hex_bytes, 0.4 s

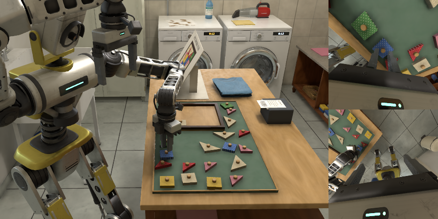R -123 305 771, 0 100 0, -56 0 -83, 110. L 5 689 981, 0 100 0, 65 0 -76, 25. Base. Camera 743, 0 48 88, 100 1 0

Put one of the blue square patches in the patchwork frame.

8008008008008008000007FA7F48FE800800800C4E800800800
